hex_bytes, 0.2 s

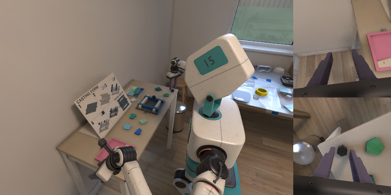R 237 808 1319, 1 100 0, -85 0 -53, 38. L -224 687 426, -58 77 27, 41 0 91, 50. Base. Camera 844, 0 57 82, 100 0 0

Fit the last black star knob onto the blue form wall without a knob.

8038028C5800800800B948008008008008008009CD800800800
